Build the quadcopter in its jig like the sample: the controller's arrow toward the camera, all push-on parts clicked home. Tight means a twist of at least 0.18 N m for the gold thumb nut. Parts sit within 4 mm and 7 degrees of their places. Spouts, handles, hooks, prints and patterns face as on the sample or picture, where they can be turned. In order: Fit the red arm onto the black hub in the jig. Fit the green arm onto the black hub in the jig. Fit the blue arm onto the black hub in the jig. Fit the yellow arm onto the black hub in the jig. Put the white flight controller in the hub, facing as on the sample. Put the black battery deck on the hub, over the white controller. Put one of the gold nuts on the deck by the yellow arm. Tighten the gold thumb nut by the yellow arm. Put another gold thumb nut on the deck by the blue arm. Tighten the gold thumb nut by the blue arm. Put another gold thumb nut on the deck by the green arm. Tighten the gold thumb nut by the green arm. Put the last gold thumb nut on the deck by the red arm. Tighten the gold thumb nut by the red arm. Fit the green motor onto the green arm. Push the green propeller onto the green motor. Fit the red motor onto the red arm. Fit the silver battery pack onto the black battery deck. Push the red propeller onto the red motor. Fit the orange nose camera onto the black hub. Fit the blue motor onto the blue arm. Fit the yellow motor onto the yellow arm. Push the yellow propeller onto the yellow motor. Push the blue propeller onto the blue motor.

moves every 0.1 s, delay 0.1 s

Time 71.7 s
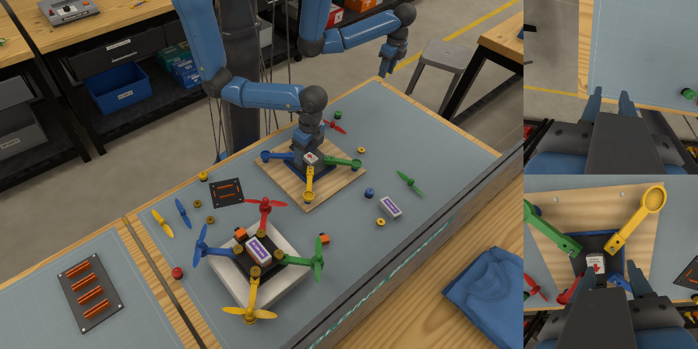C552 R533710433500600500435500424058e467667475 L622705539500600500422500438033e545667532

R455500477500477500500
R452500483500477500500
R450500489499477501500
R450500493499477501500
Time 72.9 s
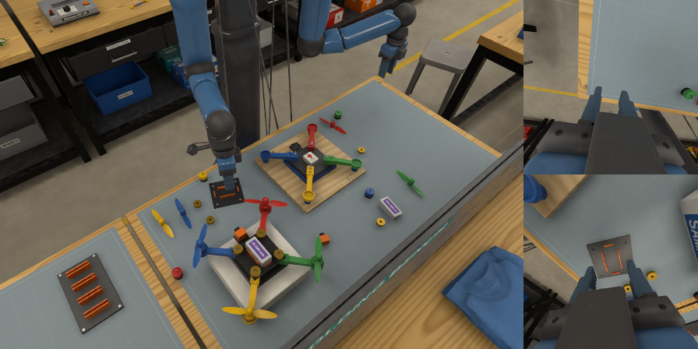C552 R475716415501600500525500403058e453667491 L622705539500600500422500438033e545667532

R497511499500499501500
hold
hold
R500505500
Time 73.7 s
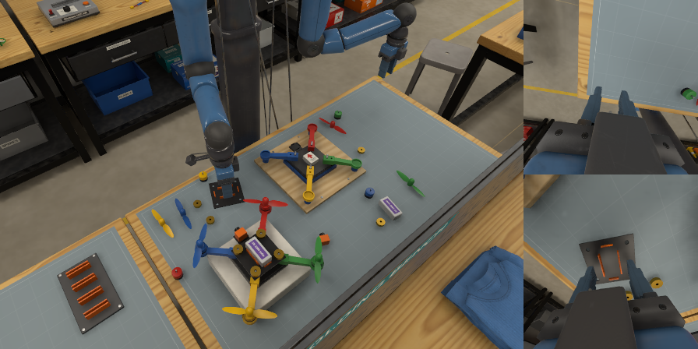C552 R475725415500600500526500403058e452667491 L622705539500600500422500438033e545667532

R500511500
R500505500
hold
hold
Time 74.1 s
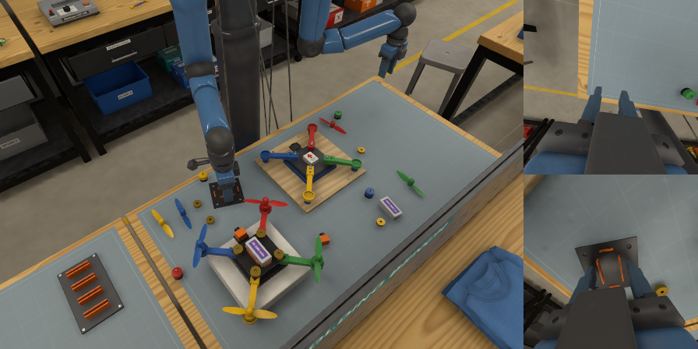C552 R475728415500600500526500403058e452667491 L622705539500600500422500438033e545667532

R500500500500500500460
R500500500500500500460
R500500500500500500460
hold
R500500500500500500460
R500500500500500500460
R500498500
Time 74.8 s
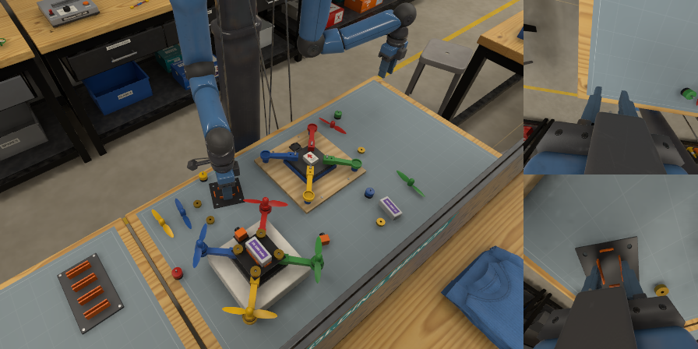C552 R475728415500600500526500403038e452667491 L622705539500600500422500438033e545667532

R500491500
R501481501
R507468503500503500500
R516458506500508500500
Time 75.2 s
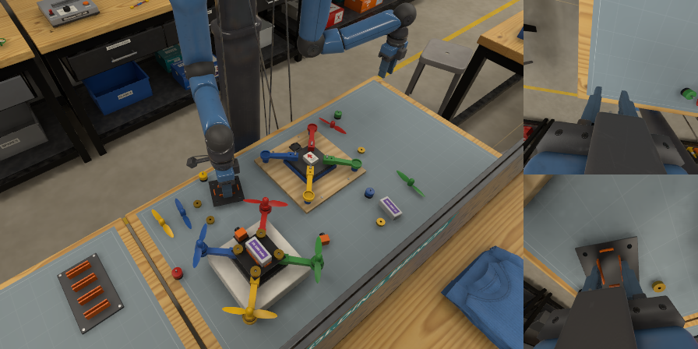C552 R475722415500600500525500403038e452667492 L622705539500600500422500438033e545667532

R527460510500513500500
R537469514500518500500
R544479516500521500500
R548487518501523500500
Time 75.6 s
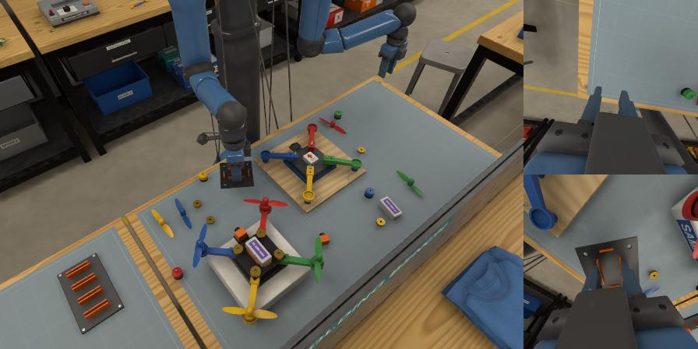C552 R488707420499600499503499400038e451667488 L622705539500600500422500438033e545667532

R550493519501524499500
R550497519500524499500
R550499519500524499500
R550500518501524499500
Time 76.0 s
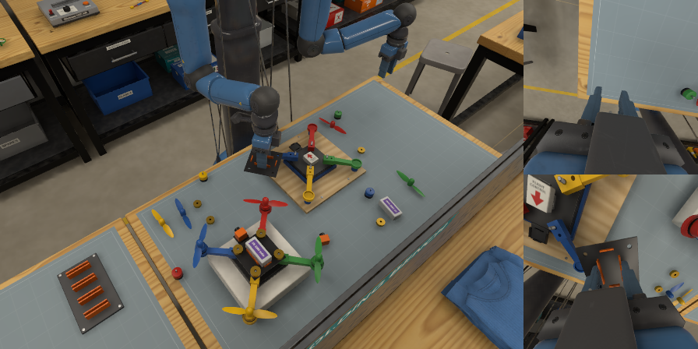C552 R510704429499600499467499405038e456668481 L622705539500600500422500438033e545667532

R549501518501524499500
R548502518500524499500
R547504517500523499500
R543506516501521500500
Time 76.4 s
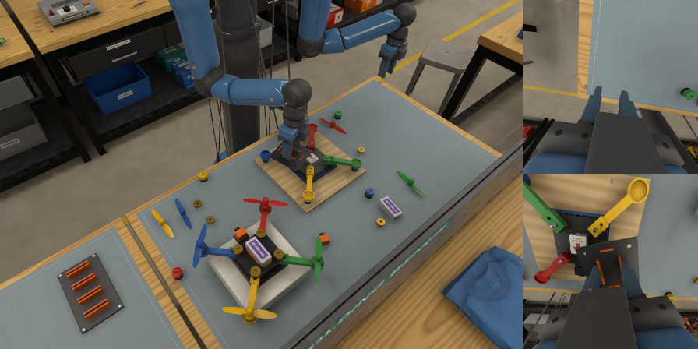C552 R531705437499600500436499423038e466667476 L622705539500600500422500438033e545667532

R532509512501515500500
R520510508500509499500
R509506504500505499500
hold
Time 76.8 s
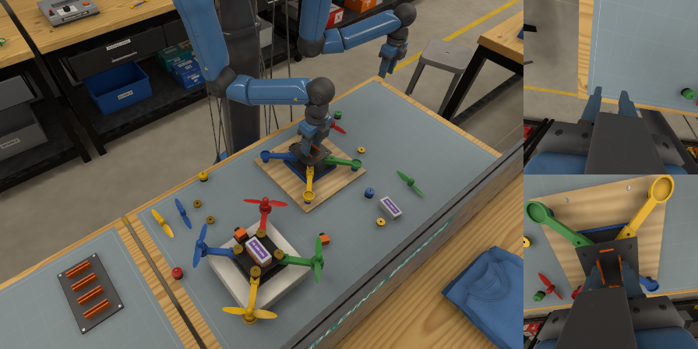C552 R543708442499600500422499438038e472666474 L622705539500600500422500438033e545667532

hold
R500500500
hold
R501502500
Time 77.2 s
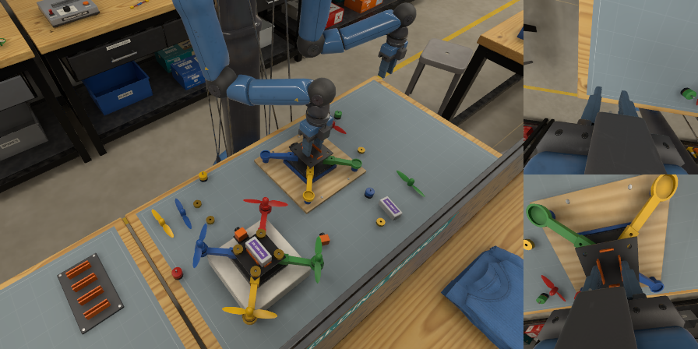C552 R543709442499600500421500438038e472666474 L622705539500600500422500438033e545667532

R501504500
R500505501
R499505501
R499505500
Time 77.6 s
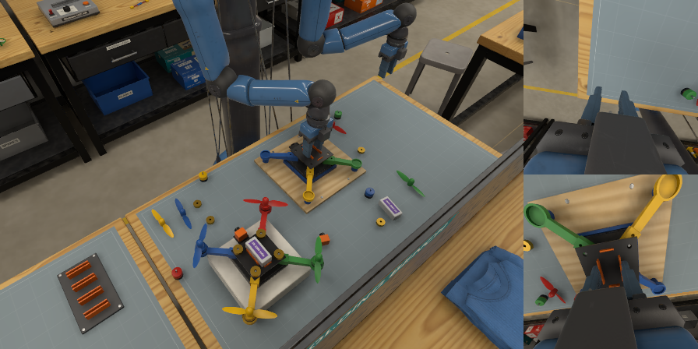C552 R543711442499600500421500438038e472666474 L622705539500600500422500438033e545667532

R500505500
R500505500
R500505500
R500505500
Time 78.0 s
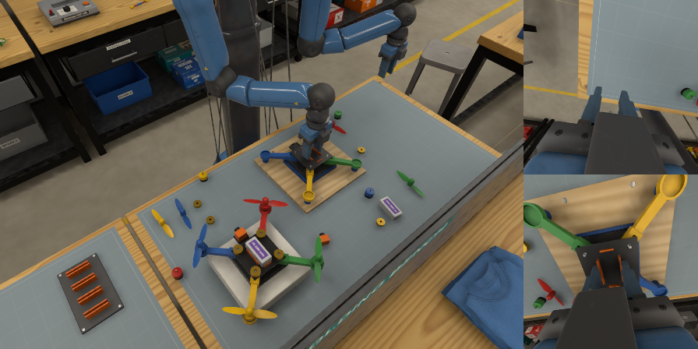C552 R543713442499600500421500438038e471666474 L622705539500600500422500438033e545667532

R500505500
R500503500
hold
R499501500500500500500
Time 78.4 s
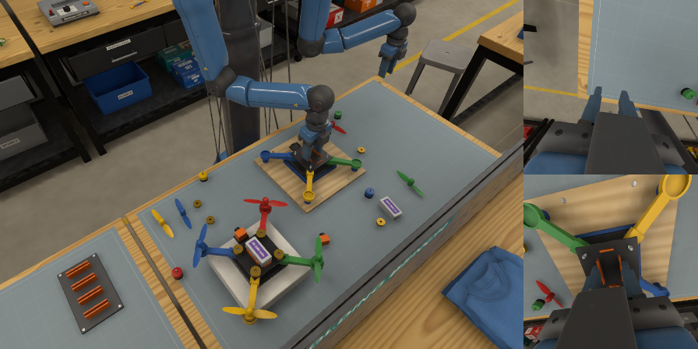C552 R543714442500600500421500438038e471666474 L622705539500600500422500438033e545667532

hold
R500501500500500500512
R500502500
hold
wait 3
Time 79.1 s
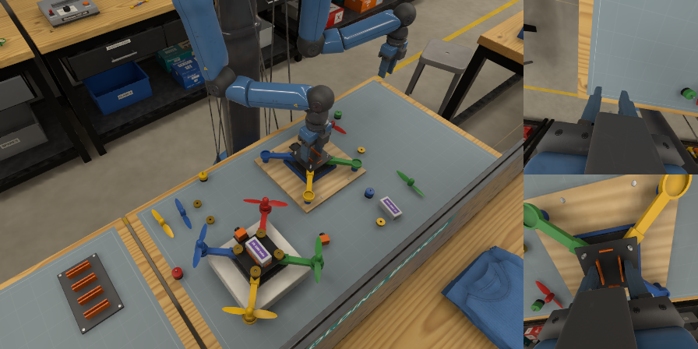C552 R543715442500600500421500438050e471666475 L622705539500600500422500438033e545667532

hold
R499495500
R498487500500499500500
R487483495500496500500
R469484487500492500500
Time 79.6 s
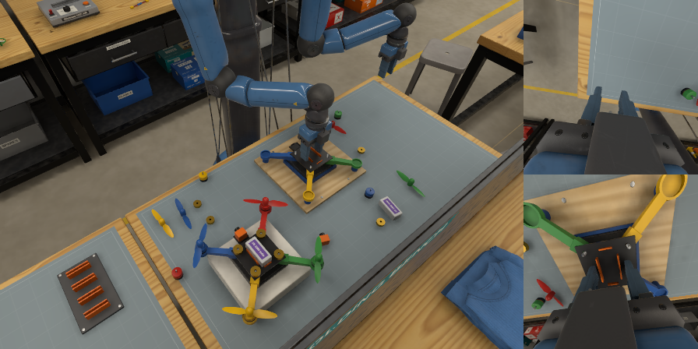C552 R542711442500600500422500437050e470666475 L622705539500600500422500438033e545667532

R457488482500489500500
R453493481500487500500
R452497480500487500500
R452499480500487501500
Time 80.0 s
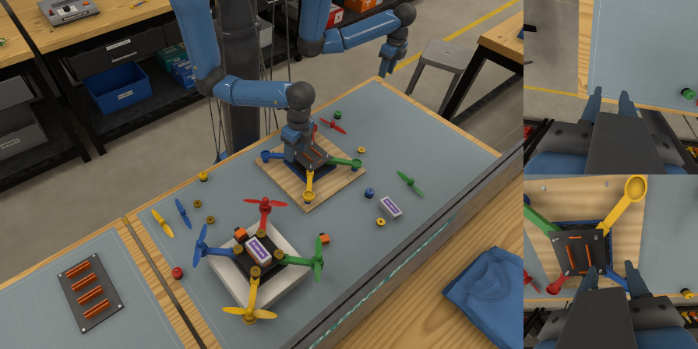C552 R524706434501600500434501425050e459668479 L622705539500600500422500438033e545667532

R453500480499487501500
R453500480499487501500
R452500480500487501500
R451500480500487501500
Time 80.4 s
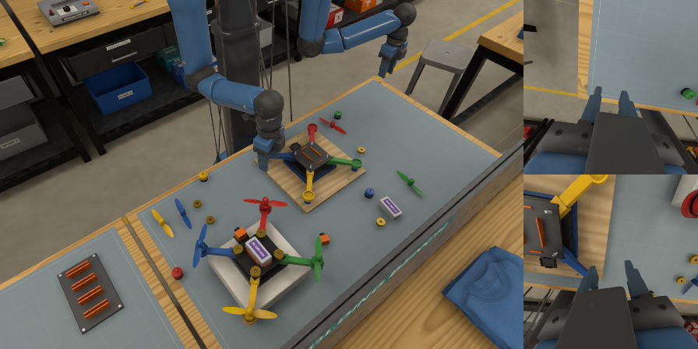C552 R506706426500600500448500414050e454668483 L622705539500600500422500438033e545667532

R451500479499487501500
R452501480499487501500
R452501480499487501500
R453502480500487501500
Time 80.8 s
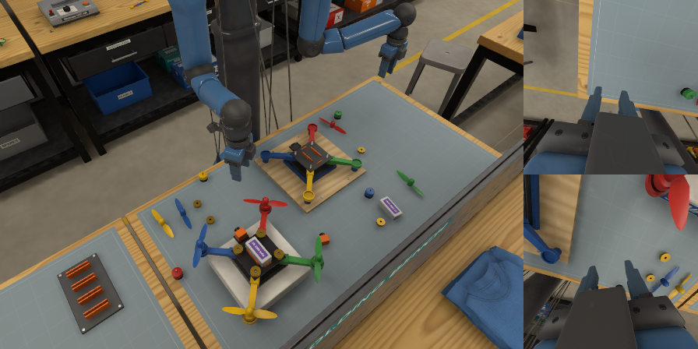C552 R482706416500600500469500405050e453667487 L622705539500600500422500438033e545667532

R454504480500487501500
R455507481499488501500
R459513482499489501500
R464520484500490501500
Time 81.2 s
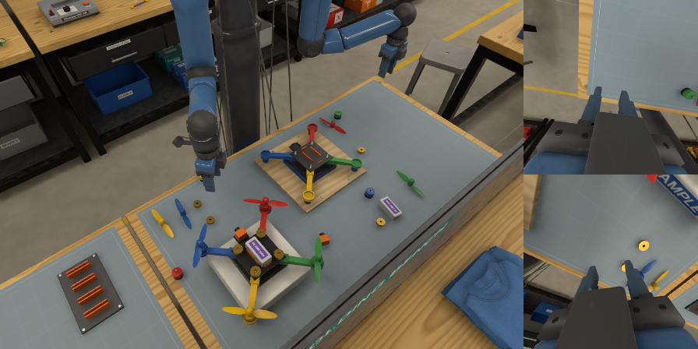C552 R462709407500600500487500401050e455668484 L622705539500600500422500438033e545667532

R473522488500493501500
R486521494500496500500
R495514497
R498506499
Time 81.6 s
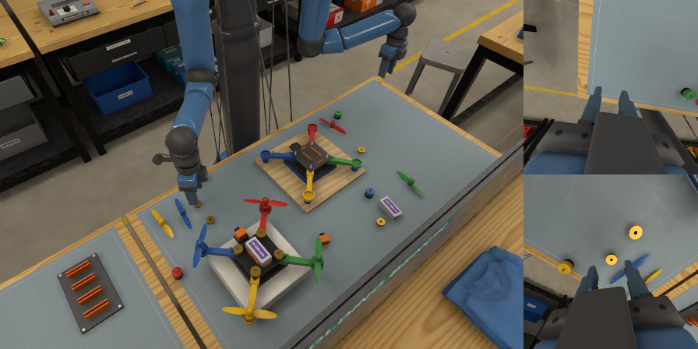C552 R453718403501600501496501400050e455668482 L622705539500600500422500438033e545667532

R499501500499500501500
hold
R501499500500500500496
R501505500
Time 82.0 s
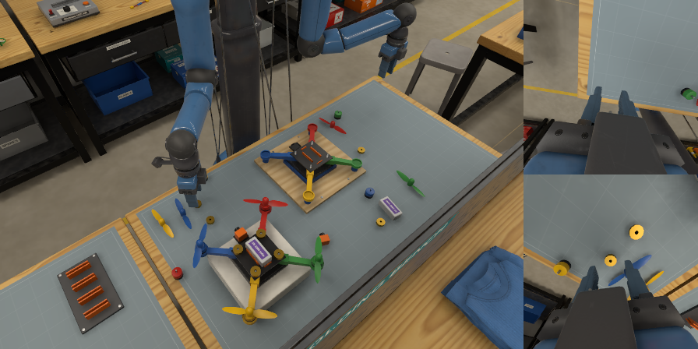C552 R452719403500600500497500400050e455668482 L622705539500600500422500438033e545667532

R501514500
R501519500
R501520500
R500514500
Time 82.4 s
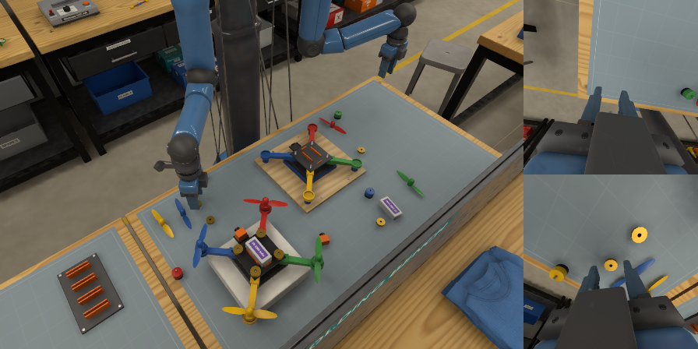C552 R453725403500600500497500400046e455668482 L622705539500600500422500438033e545667532

R500506501
hold
hold
R500499500500500500460
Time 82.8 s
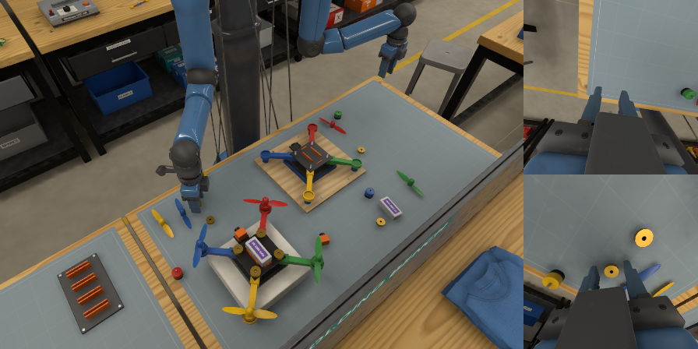C552 R453728403500600500497500400046e455668483 L622705539500600500422500438033e545667532

R500500500500500500460
R500500499500500500460
R500500500500500500460
R500499500500500500470
hold
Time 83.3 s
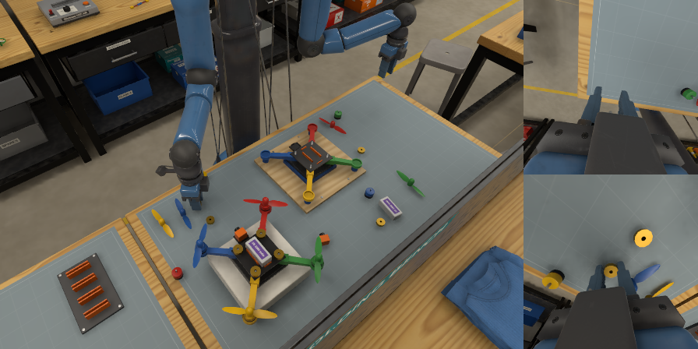C552 R453728403500600500497500400025e455668483 L622705539500600500422500438033e545667532

hold
R500494500
R500485500
R505472502500496500500
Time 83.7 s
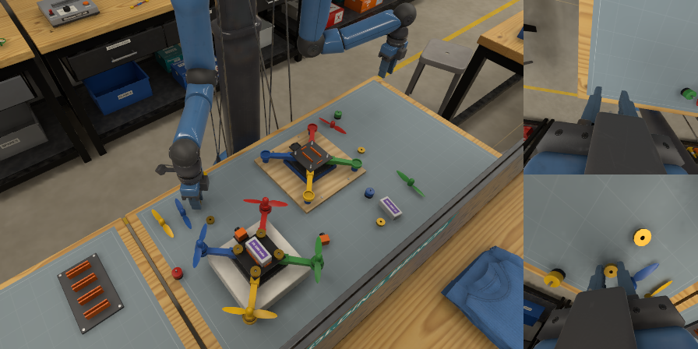C552 R453725403500600500497500400024e455668483 L622705539500600500422500438033e545667532

R514459504500490500500
R525458507500481500500
R536466511500472500500
R543476513501467500500
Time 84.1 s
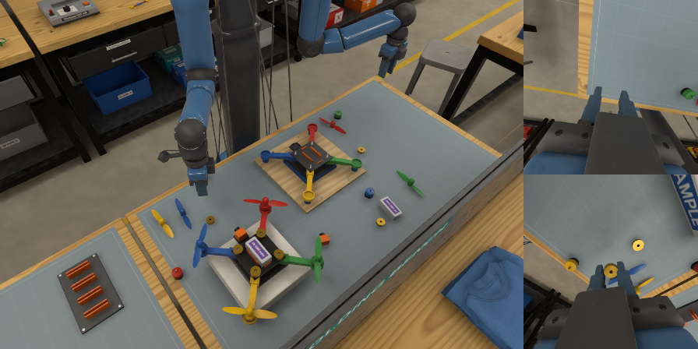C552 R463708406500600499524499403024e455668484 L622705539500600500422500438033e545667532

R546485513501465500500
R546492513501465499500
R546497513501465499500
R547500513500464499500
